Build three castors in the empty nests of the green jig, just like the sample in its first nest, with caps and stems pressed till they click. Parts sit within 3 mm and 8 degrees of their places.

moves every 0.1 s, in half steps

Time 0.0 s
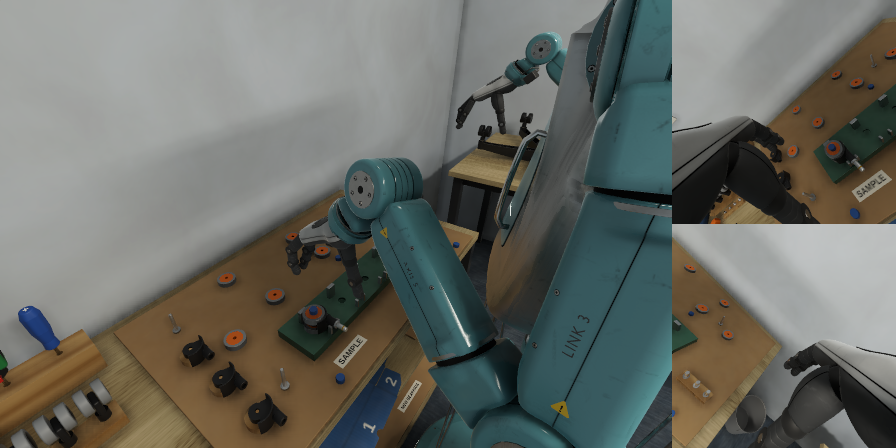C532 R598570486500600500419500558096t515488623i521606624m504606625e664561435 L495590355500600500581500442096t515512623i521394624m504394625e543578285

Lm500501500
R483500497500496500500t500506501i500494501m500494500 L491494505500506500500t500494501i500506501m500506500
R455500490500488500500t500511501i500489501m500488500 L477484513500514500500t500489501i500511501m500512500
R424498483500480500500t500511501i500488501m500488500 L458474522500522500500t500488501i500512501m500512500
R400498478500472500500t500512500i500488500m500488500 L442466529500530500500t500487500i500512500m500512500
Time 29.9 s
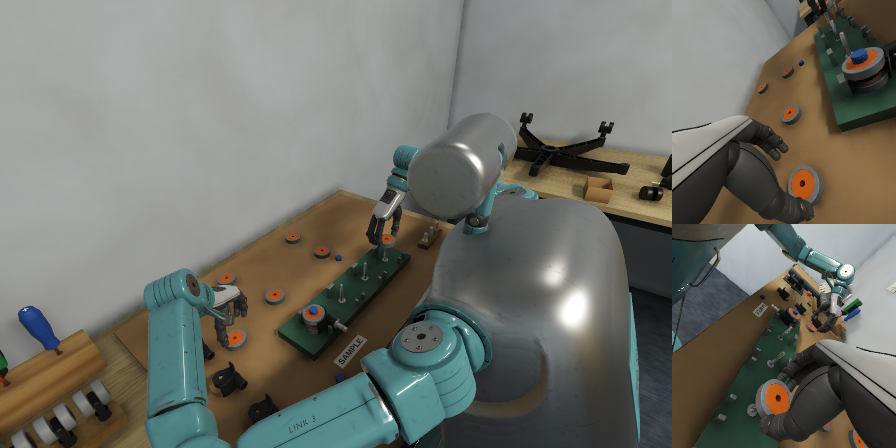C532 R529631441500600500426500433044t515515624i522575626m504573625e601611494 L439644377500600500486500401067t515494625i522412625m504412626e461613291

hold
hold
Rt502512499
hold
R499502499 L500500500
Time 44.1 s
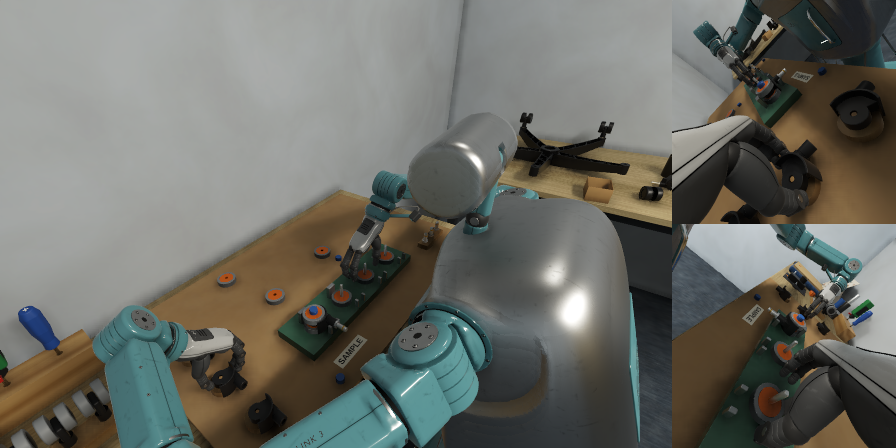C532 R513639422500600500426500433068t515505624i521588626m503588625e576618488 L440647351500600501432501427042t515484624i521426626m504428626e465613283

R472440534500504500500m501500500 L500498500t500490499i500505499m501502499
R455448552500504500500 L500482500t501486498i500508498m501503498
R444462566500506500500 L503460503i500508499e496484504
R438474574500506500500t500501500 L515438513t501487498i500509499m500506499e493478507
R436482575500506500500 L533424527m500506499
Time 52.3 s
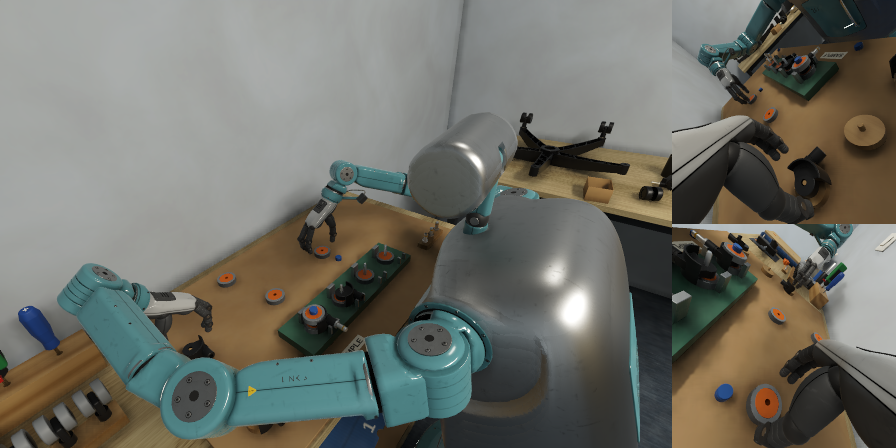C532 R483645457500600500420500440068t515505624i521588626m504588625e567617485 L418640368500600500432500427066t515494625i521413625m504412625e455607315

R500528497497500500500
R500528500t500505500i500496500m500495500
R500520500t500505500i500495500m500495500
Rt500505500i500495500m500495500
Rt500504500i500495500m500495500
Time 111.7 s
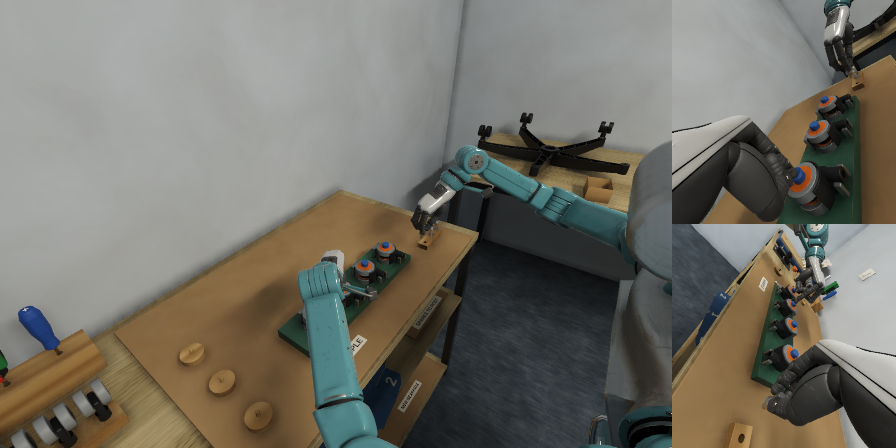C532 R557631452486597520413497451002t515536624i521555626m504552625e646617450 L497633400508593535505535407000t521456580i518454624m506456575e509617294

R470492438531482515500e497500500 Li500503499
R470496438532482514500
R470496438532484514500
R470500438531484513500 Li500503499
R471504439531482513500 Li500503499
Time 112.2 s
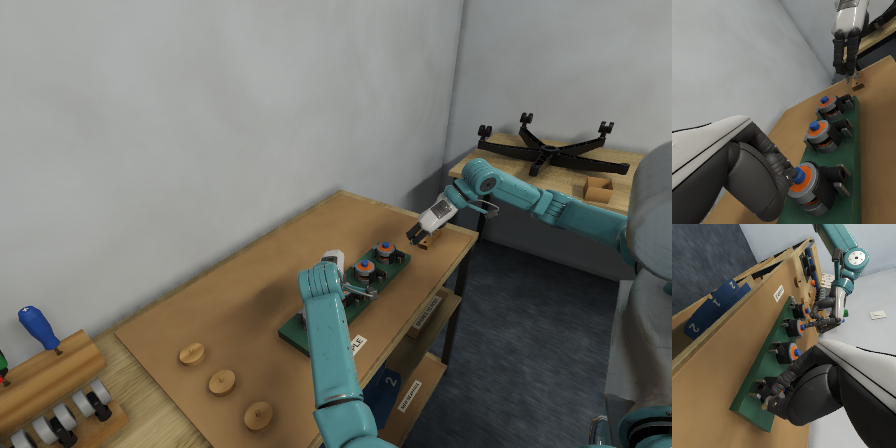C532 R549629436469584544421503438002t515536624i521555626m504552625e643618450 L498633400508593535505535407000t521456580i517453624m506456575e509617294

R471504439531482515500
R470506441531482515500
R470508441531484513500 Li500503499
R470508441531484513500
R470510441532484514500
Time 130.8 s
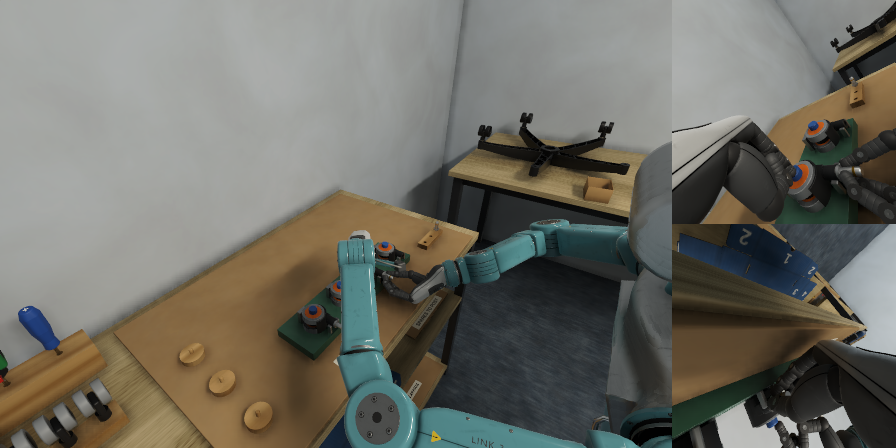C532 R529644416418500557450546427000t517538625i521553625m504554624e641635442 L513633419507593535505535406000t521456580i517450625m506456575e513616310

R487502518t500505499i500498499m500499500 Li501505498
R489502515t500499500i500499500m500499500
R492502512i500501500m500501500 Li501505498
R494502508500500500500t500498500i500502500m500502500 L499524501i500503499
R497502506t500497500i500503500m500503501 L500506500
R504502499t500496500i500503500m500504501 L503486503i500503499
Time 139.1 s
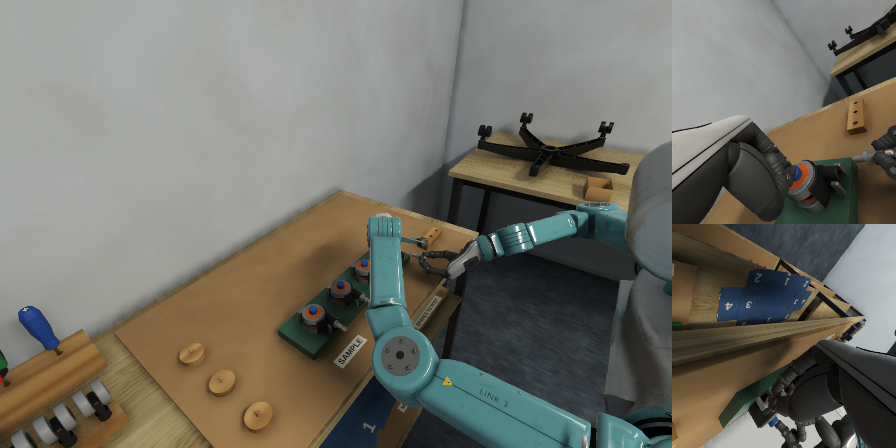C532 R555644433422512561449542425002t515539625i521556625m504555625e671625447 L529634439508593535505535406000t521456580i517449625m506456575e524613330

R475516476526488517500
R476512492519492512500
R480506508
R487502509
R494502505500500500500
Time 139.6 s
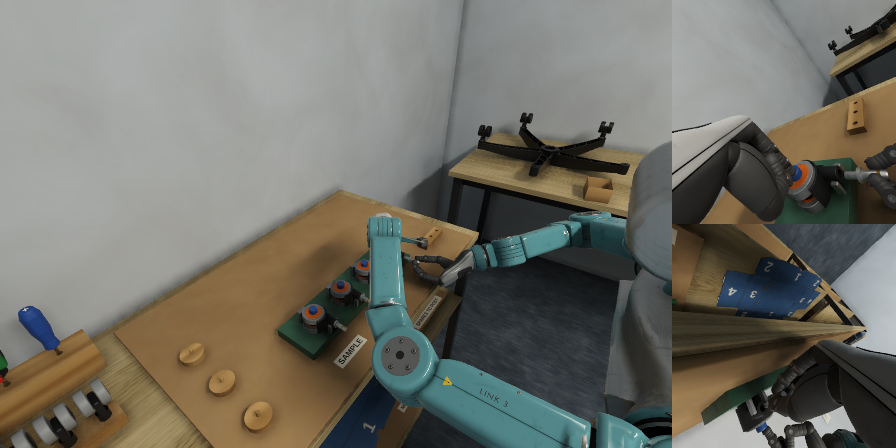C532 R550645431418500558449546428002t515539625i521556625m504555625e668631445 L529634439508593535505535406000t521456580i517449625m506456575e524613330

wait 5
R499500501
Li499496500
hold
hold
R498502504
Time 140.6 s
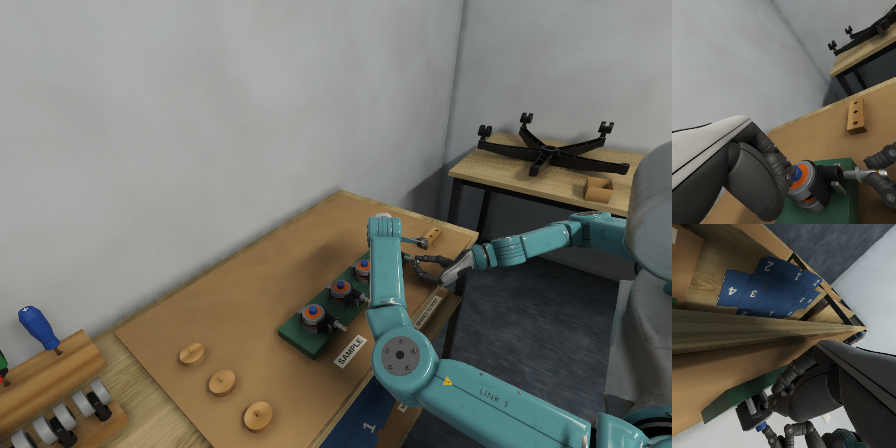C532 R550644431418500558449546428002t515539625i521556625m504555625e668631445 L529634439508593535505535406000t521456580i517449625m506456575e524613330

R497502506
R494502508
R493502510
R490502510
R488502508
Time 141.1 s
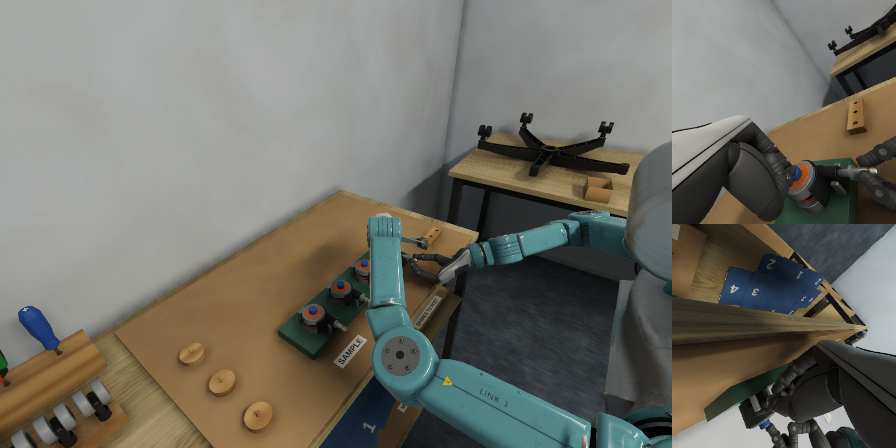C532 R549644433418500558449546428002t515539625i521556625m504555625e667631445 L529634439508593535505535406000t521456580i517449625m506456575e524613330

R491502505t502508497m501498499
R496502504
hold
hold
hold
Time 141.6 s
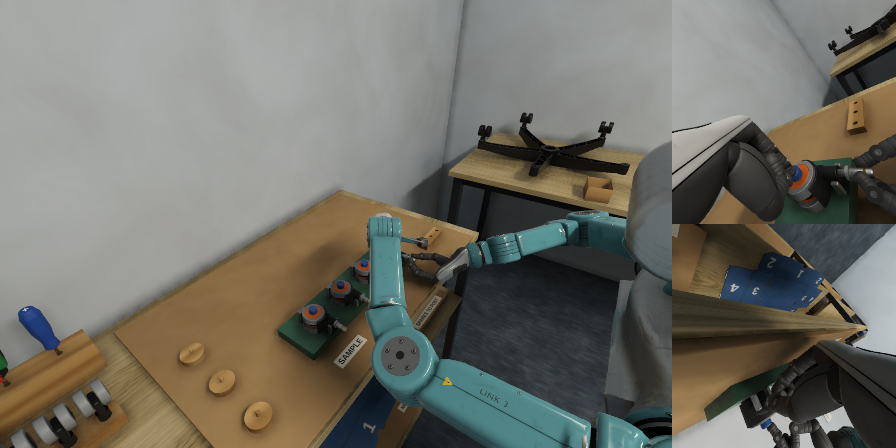C532 R548644434418500558449546428002t516539624i521556625m504556625e666631446 L529634439508593535505535406000t521456580i517450625m506456575e524613329

hold
R493502510
R485502516
R479504519
R479504522
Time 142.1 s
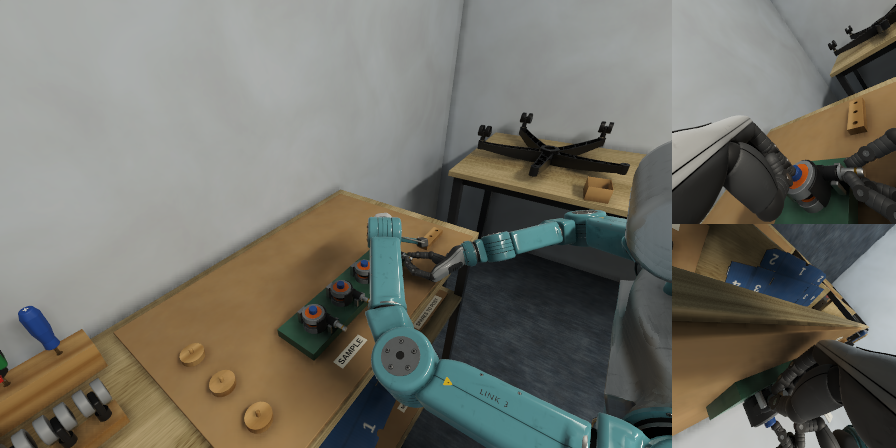C532 R546644436418500558449546428001t516539624i521555625m504556625e665630446 L529634439508593535505535406000t521456580i517449625m506456575e524613329

R479502525
R481502523
R485502522
R486502521
Li499498500
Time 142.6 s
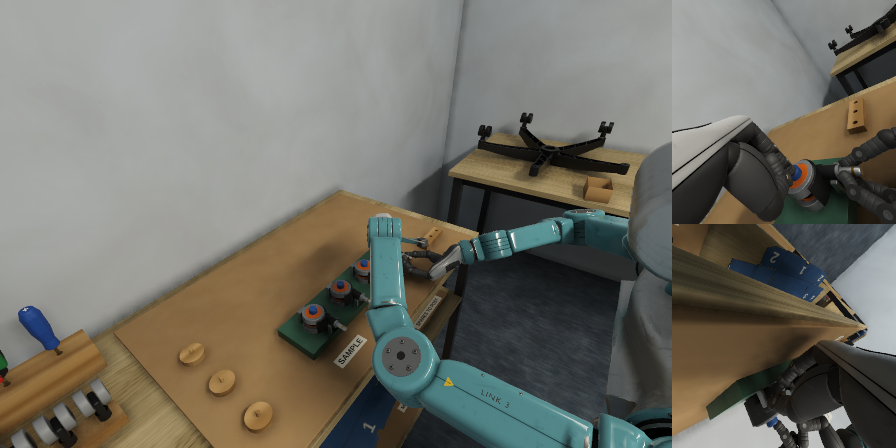C532 R544644436418500557450546427001t518539624i521555625m504555623e663630446 L528634439508593535505535406000t521456580i517449625m506456575e524613329

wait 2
R489502518t499504499i500498499m500499500
R491502514t500501500i500500501m500499500 Li500498500
R492502512t500499500i500501500m500501500
R494502508500500500500t500498500i500502500m500502500 L499522501
R497502506t500497500i500503499m500503500 L499506501
R504502499t500496500i500504500m500503501 L497482497i499498500
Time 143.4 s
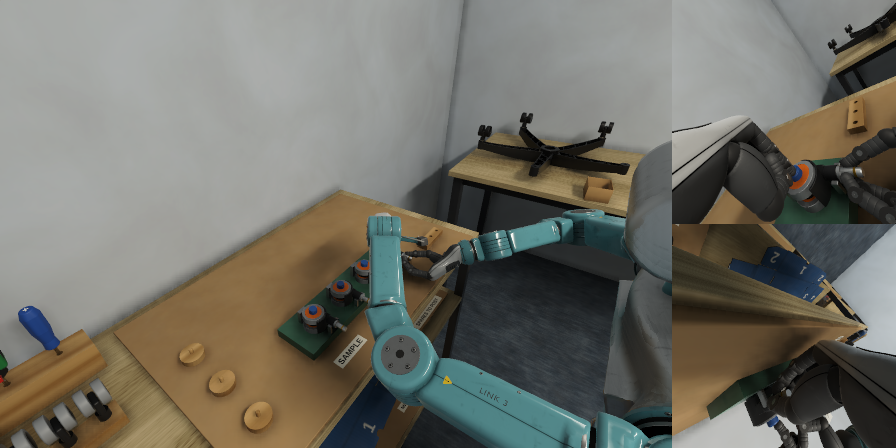C532 R544644437418500557449546427005t518538624i521557624m504558623e664630446 L528633439508594534505534406000t521456580i517450625m506456575e524612330

R525498480t499488501i500511501m500511502 L496452484
R549488465t498483501i500515501m500519502 L496424469501500501500i500499500e477462478
R560466474t498481500i500518500m500521501 L495418459503500500500i500501500e473460468
R558450498t498486500i500513500m500513501 L492426459
R550438516m500504500 L493442466
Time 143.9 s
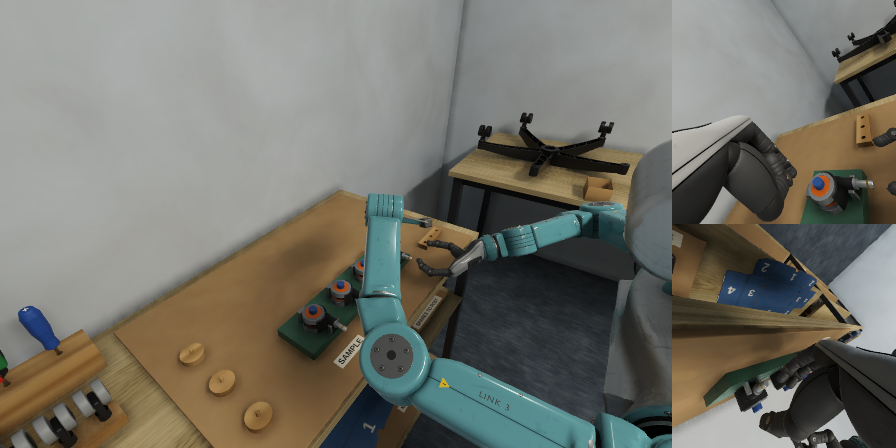C532 R557636433418500557449546427048t515516625i521578625m504580625e674625446 L527615430508593535505535406000t521456580i517452624m506456575e519604324

R543436526 L495460474500500500500
R532446525 L496480484
R523462519
R511480512
hold
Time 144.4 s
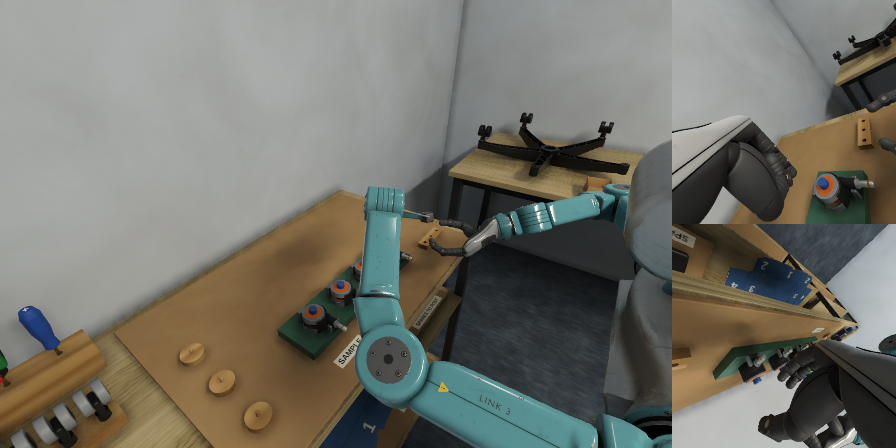C532 R564625437418500557449546427050t515514625i521579625m504579625e683612447 L526611428508593535505535406000t521456580i517452625m506456575e517602322

hold
R500502500
hold
hold
hold
R500500497 L499500501
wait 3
Lt500500502i500497501
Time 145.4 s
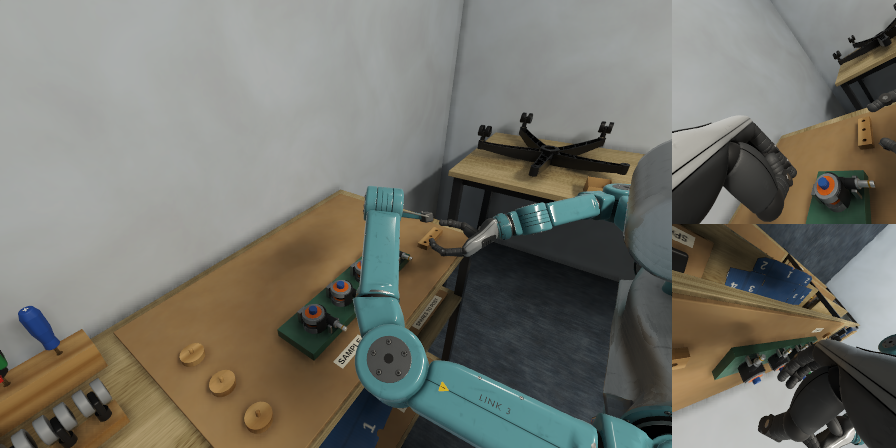C532 R564625437418500557449546427050t515514625i521579625m504579625e683613447 L526611428508593535505535406000t521456580i517452625m506456575e518602322

L500502500t499502518i499483504m500500511
Lt497519539i500462504m499491532
Lt495542540i502451499m498463546
Lt495552524i505460496m498440537
Lm499455518
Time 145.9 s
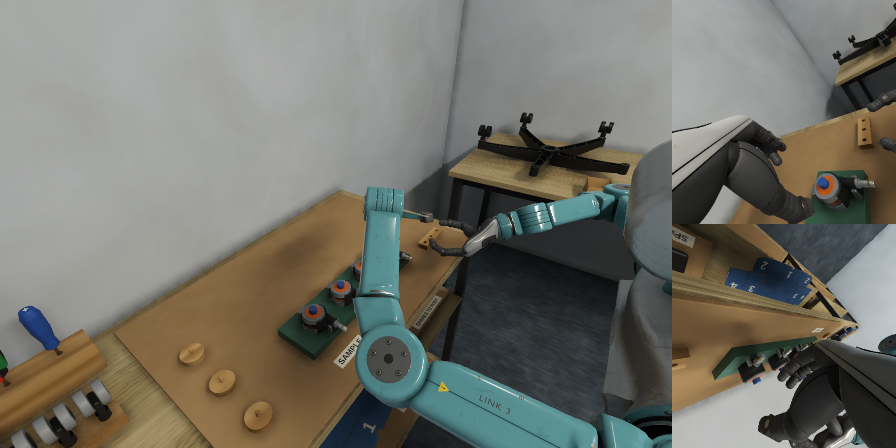C532 R564626437418500557449546427050t515514625i521579625m504579625e683613447 L526611428508593535505535406079t516500625i520401626m504412625e518602322

Lt499519498m500474502
Lt500507498m500488499
hold
Lm500496500
hold
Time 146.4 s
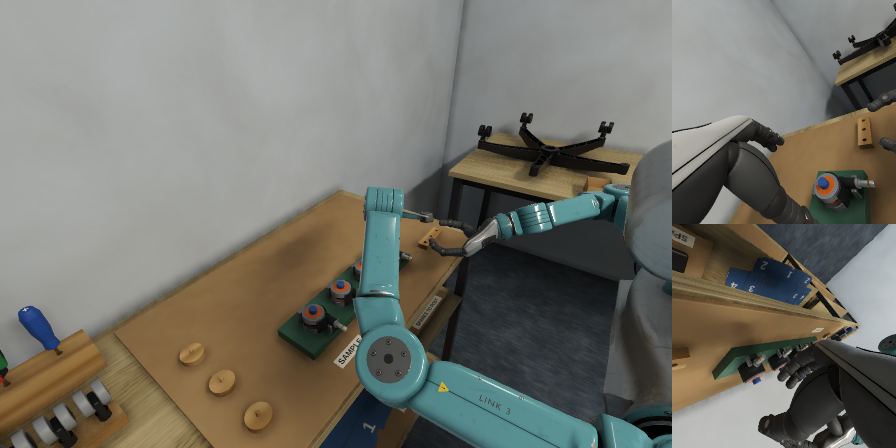C532 R564626437418500557449546427050t515514625i521579625m504579625e683613447 L526611428508593535505535406096t515512623i521395624m504394625e518602322

hold
hold
hold
hold
hold
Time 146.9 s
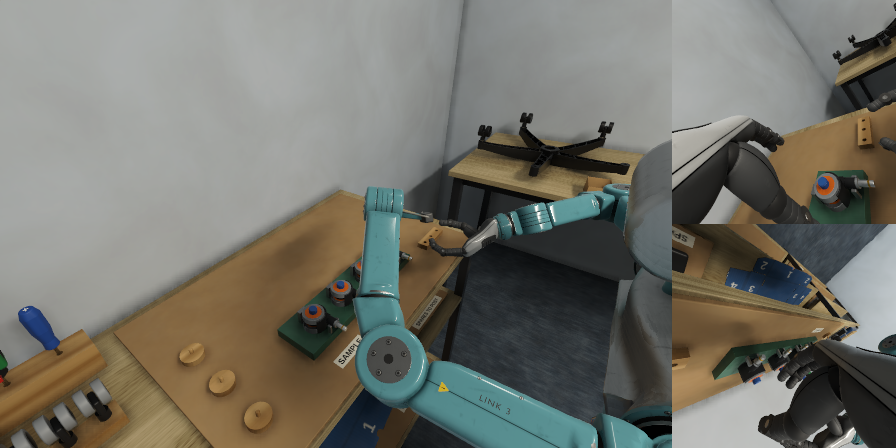C532 R564626437418500557449546427050t515514625i521579625m504579625e683613447 L526611428508593535505535406096t515512623i521395624m504394625e518602322

hold
hold
hold
hold
hold
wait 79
done
